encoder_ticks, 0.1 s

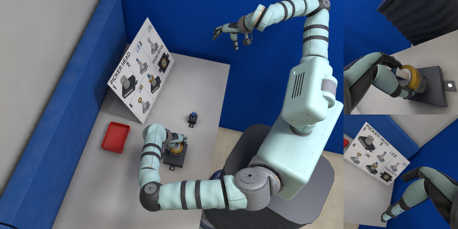R joints 82 90 -47 132 115 -101 96, 405 -246 423, 0 0 -100, 100 0 0, 81, tips 13 -10 103, 18 89 104, 3 90 105. L joints 66 51 -81 96 132 -67 -60, 388 112 100, 1 1 -100, 52 85 1, 51, tips 12 -7 105, 18 -71 105, 3 -70 105. Torso joints 305. Base. Camera 117 615 1397, 25 -42 -87, -83 -56 3
2978,3070,1514,3548,3358,897,3140,81,13,-10,103,18,89,104,3,90,105,2801,2631,1125,3141,3544,1286,1360,51,12,-7,105,18,-71,105,3,-70,105,305,0,0,2048

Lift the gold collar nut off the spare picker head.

2978,3070,1514,3547,3357,896,3140,81,13,-10,103,18,89,104,3,90,105,2783,2702,1099,3248,3346,1524,1612,34,16,-42,96,17,-49,101,3,-58,102,305,0,0,2048
